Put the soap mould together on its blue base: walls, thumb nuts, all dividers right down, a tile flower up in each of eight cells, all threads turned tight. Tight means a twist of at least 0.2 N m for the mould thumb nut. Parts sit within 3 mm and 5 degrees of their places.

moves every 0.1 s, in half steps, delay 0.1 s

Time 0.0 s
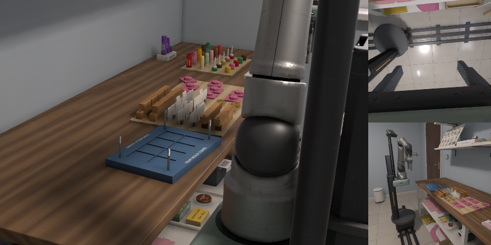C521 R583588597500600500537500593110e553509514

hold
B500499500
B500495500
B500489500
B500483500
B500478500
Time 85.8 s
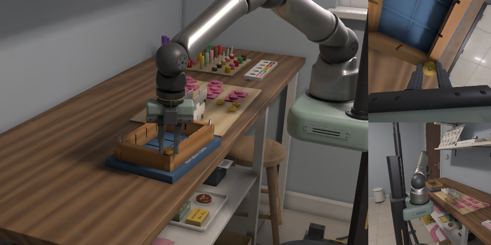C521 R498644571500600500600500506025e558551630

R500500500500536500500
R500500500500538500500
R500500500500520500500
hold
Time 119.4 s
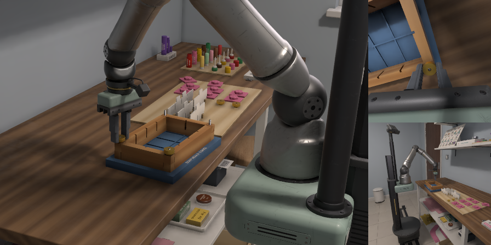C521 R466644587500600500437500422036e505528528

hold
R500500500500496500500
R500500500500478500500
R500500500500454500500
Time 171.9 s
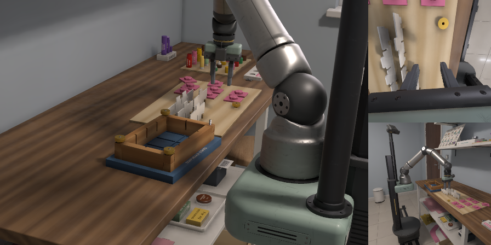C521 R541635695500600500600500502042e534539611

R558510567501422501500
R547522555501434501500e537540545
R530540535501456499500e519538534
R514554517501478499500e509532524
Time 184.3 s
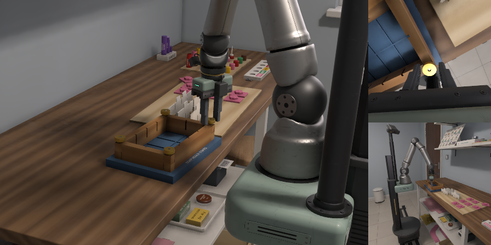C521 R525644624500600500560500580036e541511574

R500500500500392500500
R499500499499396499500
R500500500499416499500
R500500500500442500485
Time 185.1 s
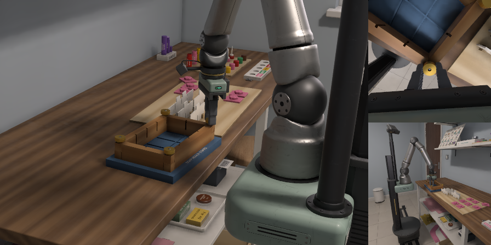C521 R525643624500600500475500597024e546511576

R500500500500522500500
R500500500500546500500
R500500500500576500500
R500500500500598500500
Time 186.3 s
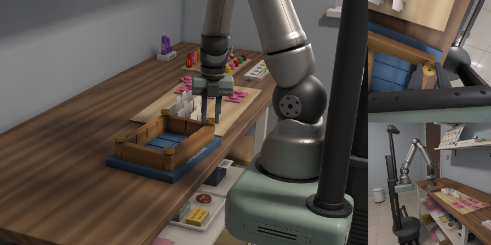C521 R525644624500600500598500480024e533513570

R500500500500608500500
R500500500500608500500
R500500500500610500500
R500500500500608500500
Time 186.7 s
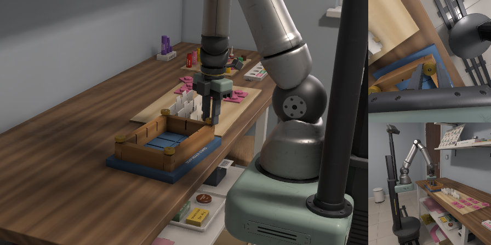C521 R525644624500600500550500413024e526516566

R500500500500608500500
R500500500500608500500e451524477
R500500500500608500500
R500500500500610500500
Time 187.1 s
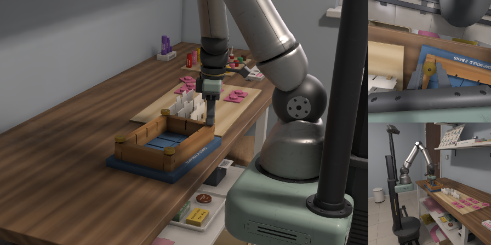C521 R525644624500600500469500405024e515521561

R500500500500610500500
R500500500500608500500
R500500500500608500500
R500500500500604500500
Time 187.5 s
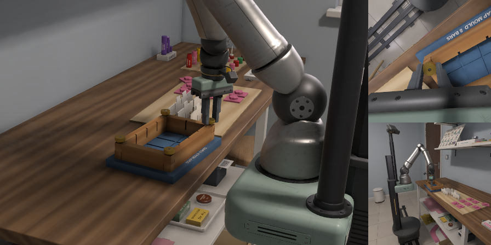C521 R525644624500600500408500460024e505528557

R500500500500584500500
R500500500499558499500
R501500501499532499500
hold
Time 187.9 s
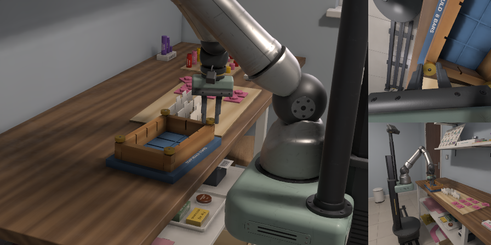C521 R525644624500600500400500506024e499533555

hold
R500500500500498500512
hold
hold
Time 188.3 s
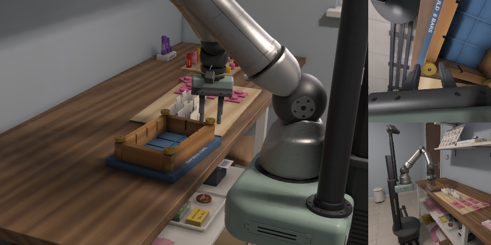C521 R525644624500600500400500506036e499533555

hold
R500500500501496499500
R500500500501478499500
R500500500500454500500
R501500501500426500500
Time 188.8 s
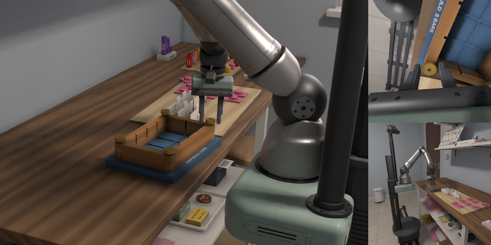C521 R525644624500600501400500494036e501531555

R500500500499402499500
R500500500499392499500
R500500500500390500500e546468520
R500500500499390501500
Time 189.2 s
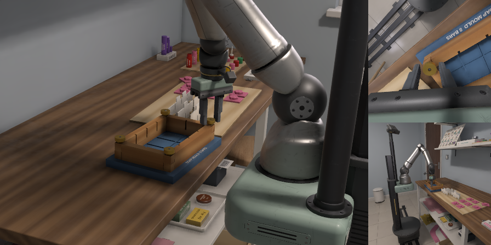C521 R525644624501600500431500427036e511523559

R500500500499390501500
R500500500500390500500
R501500499500390500500
R500500500500392500500
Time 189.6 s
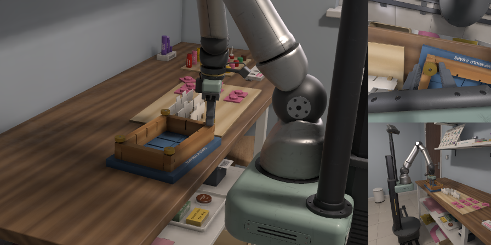C521 R525644624500600500510500400036e522517564

R500498500500390500500
R499498499500390500500
R500500500500390500500
R500500500500392500500
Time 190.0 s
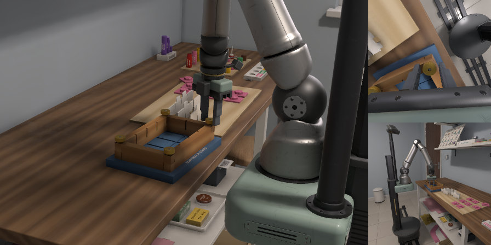C521 R525644624500600500581500441036e531514568

R500500500500392500500
R500500500499390499500
R500500500499390499500
R500500500500390500500
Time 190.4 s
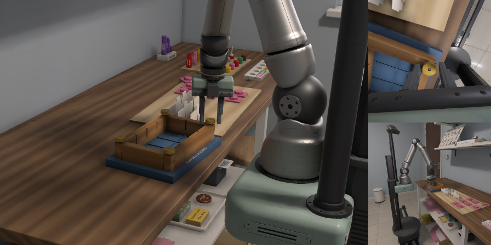C521 R525644624500600500598500522036e537512572

R500500500500390500500
R500500500500390500500
R500500500500390500500e517498509
R500500500500390500500
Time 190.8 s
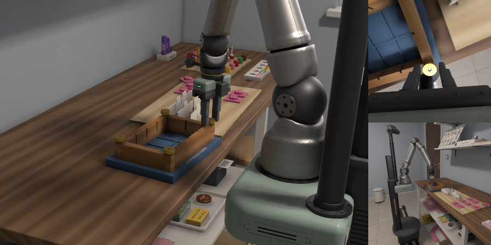C521 R525644624500600501548500588036e542511574

R500500500499392499500
R501500501499392499500
R500500500500394500500
R500500500500414500500
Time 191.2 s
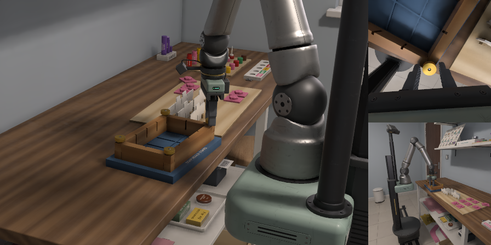C521 R525644624501600500466500594036e547511577

R500500500500442500484
R500500500500470500500
R500500500
R500500500
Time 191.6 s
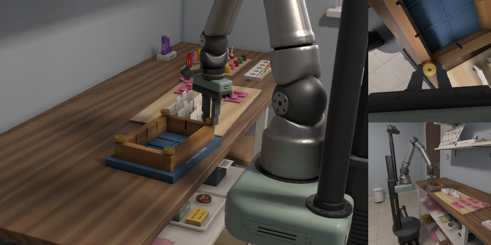C521 R525644624501600500433500575024e548511578

R500500500500504500500
R500500500500522500494
R500500500500546500500
R500500500500576500500
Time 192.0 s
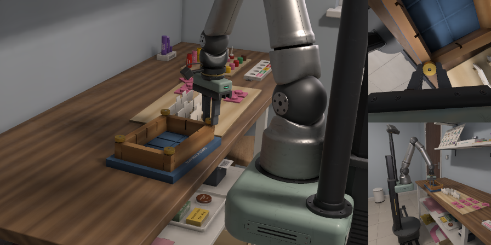C521 R525644624501600500443500582024e547511577

R500500500500600500500
R500500500501608501500
R500500500501608501500
R500500500500610500500
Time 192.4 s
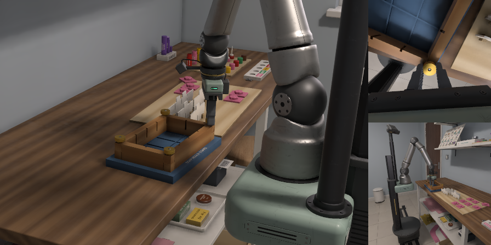C521 R525644624500600500515500599024e543511575

R500500500500610500500
R500500500500610500500
R500500500500610500500e469506485
R500500500500610500500
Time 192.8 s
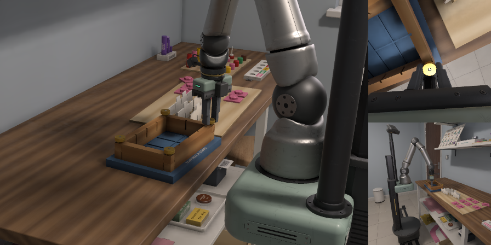C521 R525644624500600500584500554024e538512572

R500500500500610500500
R500500500500610500500
R500500500500610500500
R501500501500608500500
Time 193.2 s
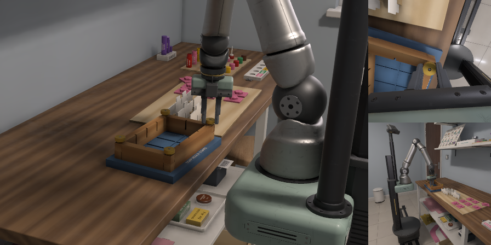C521 R525644624500600500596500472024e531514569

R501500501500608500500
R501500501500610500500
R500500500500610500500
R500500500501610499500e451522477
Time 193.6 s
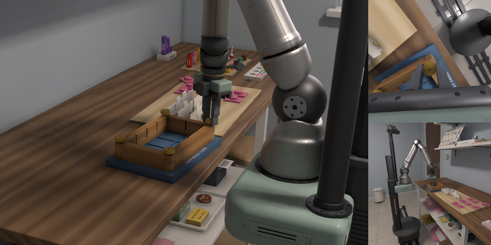C521 R525644624500600500543500410024e524517565

R501500501501610499500
R501500501500610500500
R501500501500610500500
R500500500500608500500
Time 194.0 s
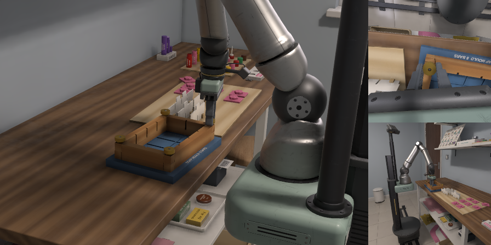C521 R525644624500600500460500408024e513522561

R500500500500608500500
R500500500499610499500
R500500500499606499500
R500500500501584499500
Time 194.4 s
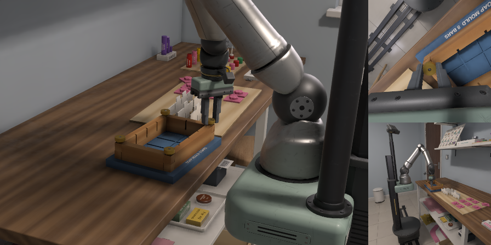C521 R525644624500600500405500468024e503530557

R500500500501560499500e471528486
R500500500500532500500
hold
hold
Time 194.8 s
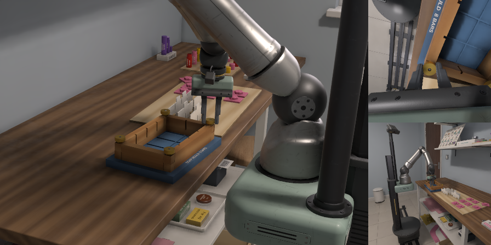C521 R525644624500600500400500506024e499533555

R500500500500500500512
hold
hold
hold
